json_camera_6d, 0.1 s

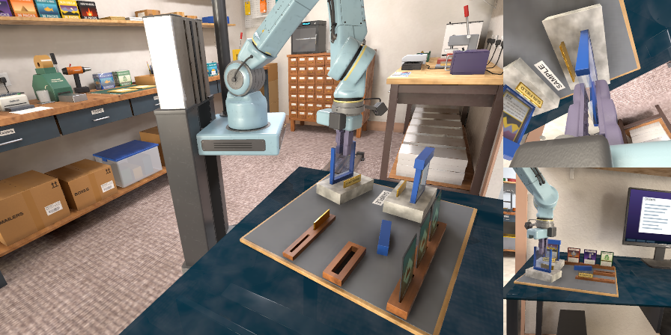R 222 -43 672, 7 92 39, -55 -30 78, 9. Base. Camera 359, -7 -92 -40
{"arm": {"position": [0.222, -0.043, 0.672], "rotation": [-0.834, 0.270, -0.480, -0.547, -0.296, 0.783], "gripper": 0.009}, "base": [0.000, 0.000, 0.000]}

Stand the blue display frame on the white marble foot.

{"arm": {"position": [0.222, -0.038, 0.674], "rotation": [-0.835, 0.271, -0.479, -0.546, -0.296, 0.784], "gripper": 0.007}, "base": [0.000, 0.000, 0.000]}
